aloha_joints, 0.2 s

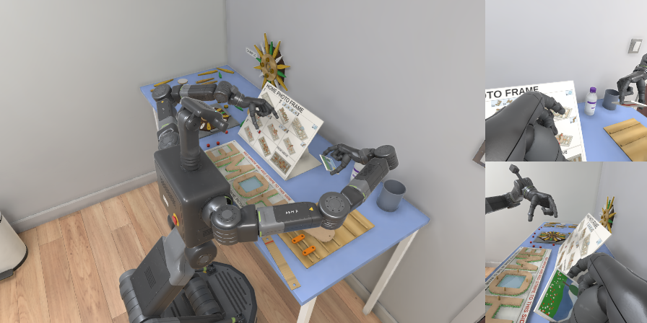R joints 96 27 -78 42 146 -98 -43, 532 -129 221, -52 36 -77, 23 93 28, 47, tips 15 5 124, 15 89 125, 6 45 63, -10 42 56, -22 42 51. L joints 121 76 -94 127 91 -42 68, 428 163 288, 13 -70 -71, -97 4 -23, 59, tips 15 4 124, 15 -97 126, 6 -44 74, -10 -41 66, -21 -39 60. Torso joints 274. Base. Camera -252 -777 1068, 39 65 -66, 86 -51 0
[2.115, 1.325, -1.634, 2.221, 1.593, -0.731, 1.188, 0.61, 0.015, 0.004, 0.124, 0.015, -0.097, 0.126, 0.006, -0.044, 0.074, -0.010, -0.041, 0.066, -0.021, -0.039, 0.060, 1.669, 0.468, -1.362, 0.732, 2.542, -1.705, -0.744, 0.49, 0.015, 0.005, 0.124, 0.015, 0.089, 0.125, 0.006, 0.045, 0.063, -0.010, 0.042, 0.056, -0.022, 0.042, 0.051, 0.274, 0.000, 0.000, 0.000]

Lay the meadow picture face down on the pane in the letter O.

[2.130, 1.257, -1.629, 2.312, 1.264, -0.781, 1.787, 0.61, 0.015, 0.004, 0.124, 0.015, -0.097, 0.125, 0.006, -0.044, 0.074, -0.010, -0.041, 0.066, -0.021, -0.039, 0.059, 1.553, 0.455, -1.163, 0.743, 2.545, -1.679, -0.511, 0.33, 0.015, 0.017, 0.124, 0.015, 0.077, 0.125, 0.006, 0.045, 0.063, -0.010, 0.042, 0.056, -0.021, 0.041, 0.051, 0.275, 0.000, 0.000, 0.000]
